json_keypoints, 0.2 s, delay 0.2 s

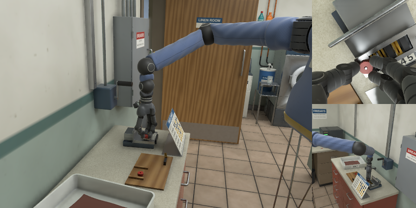R 701 -503 85, 1 0 -100, -68 -73 -1, 15, tips 0 -19 177, 15 19 178, -15 19 179. Camera 676 745 650, -2 -95 -30, -100 1 3
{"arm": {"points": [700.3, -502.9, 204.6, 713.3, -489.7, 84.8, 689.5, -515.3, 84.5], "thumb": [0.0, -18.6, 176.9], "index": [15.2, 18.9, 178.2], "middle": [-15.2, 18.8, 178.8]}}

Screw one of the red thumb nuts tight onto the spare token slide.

{"arm": {"points": [700.7, -504.7, 203.8, 711.7, -504.2, 83.9, 691.7, -504.9, 83.7], "thumb": [0.0, 19.6, 153.4], "index": [15.2, -12.7, 162.7], "middle": [-15.2, -13.3, 162.5]}}
